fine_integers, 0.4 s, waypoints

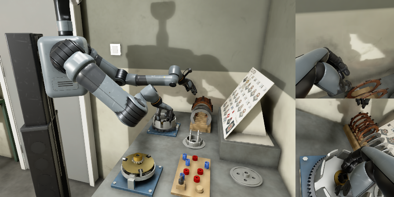R 527 48 53, 0 1 -100, 97 24 0, 42, tips 17 18 124, 26 77 125, 6 77 125, -13 41 59. L 790 200 167, 49 -28 -82, -51 -86 -1, 12, tips 16 -33 123, 25 -61 124, 6 -61 125, -13 -40 67. Base. Camera 194 -963 524, 22 93 -30, 97 -23 -1
52661,4768,5349,-19360,-24681,-129,4224,1674,1802,12355,2625,7669,12467,560,7683,12463,-1333,4084,5853,79041,20015,16715,27643,-7545,8595,1171,1649,-3265,12349,2476,-6078,12433,560,-6093,12452,-1311,-4036,6681,0,0,0

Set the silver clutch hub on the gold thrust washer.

52620,4697,7881,-19305,-24717,-132,4298,1673,1574,12355,2601,7718,12467,560,7806,12463,-1326,3999,6599,79041,20005,16719,27645,-7546,8595,1214,1632,-3238,12344,2460,-6103,12392,560,-6069,12416,-1313,-4036,6692,4,-1,0
